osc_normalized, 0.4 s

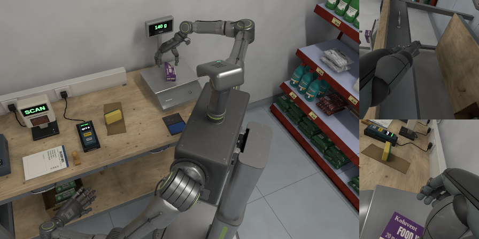R 476 -619 1115, -6 12 -99, 87 50 0, 84, tips 18 5 148, 25 106 150, 4 106 149, -15 107 145, -33 109 129. L 640 261 780, 54 -43 -72, 53 84 -10, 36, tips 66 -123 89, 32 -171 115, 5 -183 121, -21 -173 116, -47 -146 102. Camera -30 691 2230, 19 -63 -76, -94 -35 5

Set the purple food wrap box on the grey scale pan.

[0.024, 0.220, 0.112, 0.000, 0.000, 0.000, -0.48, 0.000, 0.000, 0.000, 0.000, 0.000, 0.000, 0.000, 0.000, 0.000, 0.000, 0.000, 0.000, 0.000, 0.000, 0.000, 0.000, 0.000, 0.000, 0.000, 0.000, 0.000, 0.37, 0.000, 0.000, 0.000, 0.000, 0.000, 0.000, 0.000, 0.000, 0.000, 0.000, 0.000, 0.000, 0.000, 0.000, 0.000]
